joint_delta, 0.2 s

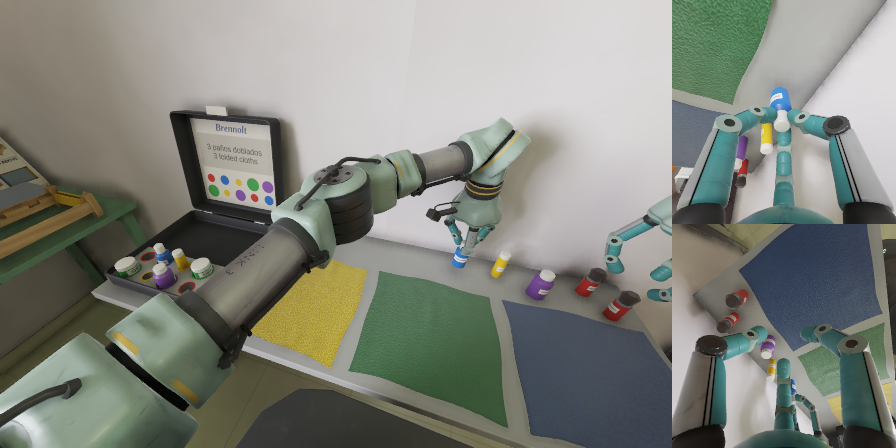R joints 105 48 -84 84 150 -138 -32, 531 -330 171, 0 0 -100, -53 85 0, 45, tips 0 -31 147, 27 15 147, -27 15 147. L joints 95 -9 -82 45 -131 107 79, 628 -95 92, 18 -9 -98, 50 86 2, 14, tips 0 13 146, 15 -9 146, -12 -7 146. Torso joints 244. Base. Head 20 36. Camera 109 27 475, 76 28 -59, 34 -94 0

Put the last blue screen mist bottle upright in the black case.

R500500500500500500500500t500500500i500500500m500500500 L539546504577514547510486t500493496i491505495m510506494
